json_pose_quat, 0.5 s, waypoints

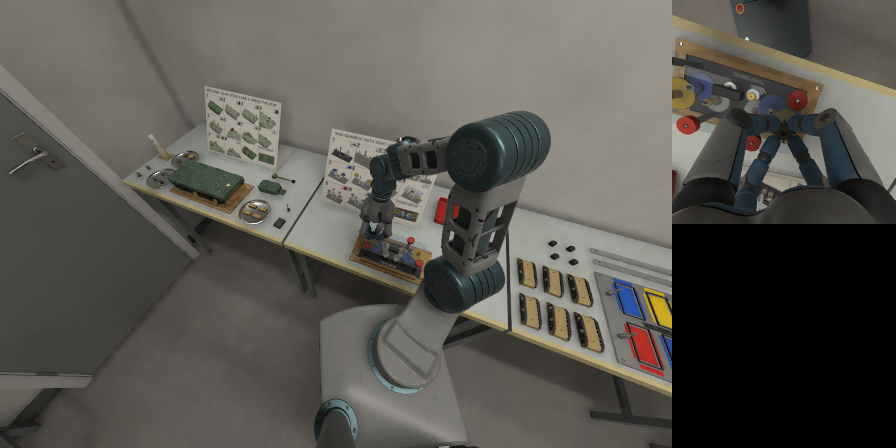R 430 -1 99, -15 3 -99, 81 58 -11, 22, tips 0 -21 157, 20 0 157, 0 21 157, -21 0 157. Base. Camera 13 158 755, 58 -4 -82, -7 -100 0
{"arm": {"position": [0.430, -0.001, 0.099], "rotation": [0.072, -0.457, -0.886, 0.023], "gripper": 0.022, "thumb": [0.000, -0.021, 0.157], "index": [0.020, 0.000, 0.157], "middle": [0.000, 0.021, 0.157], "ring": [-0.021, 0.000, 0.157]}, "base": [0.000, 0.000, 0.000]}

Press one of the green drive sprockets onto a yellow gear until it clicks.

{"arm": {"position": [0.429, -0.001, 0.097], "rotation": [0.002, -0.458, -0.889, 0.001], "gripper": 0.008, "thumb": [0.000, -0.014, 0.154], "index": [0.008, 0.000, 0.152], "middle": [0.000, 0.009, 0.152], "ring": [-0.010, 0.000, 0.152]}}
